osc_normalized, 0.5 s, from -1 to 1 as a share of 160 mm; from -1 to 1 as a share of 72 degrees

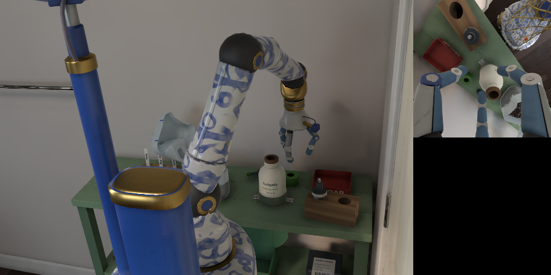R 452 -179 203, 0 -1 -100, -30 96 -1, 63, tips 0 -39 147, 34 20 146, -34 20 147. Base. Camera -772 -336 900, 84 30 -45, 29 -95 -10

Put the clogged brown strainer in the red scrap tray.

[0.163, 0.449, -0.166, 0.000, 0.000, 0.000, 0.11, 0.000, 0.000, 0.000, 0.000, 0.000, 0.000, 0.000, 0.000, 0.000, 0.000, 0.000, 0.000]
